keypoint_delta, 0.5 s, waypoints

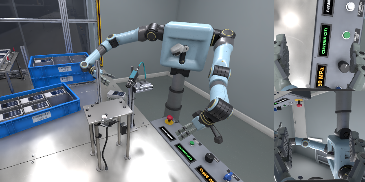R -165 505 1092, 91 38 -19, 21 0 98, 100. L 276 527 582, -24 89 40, 86 0 51, 104. Camera 1486, 2 47 88, 100 -5 0

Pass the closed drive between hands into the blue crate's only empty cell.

R500575499499501500499501500 L501576500
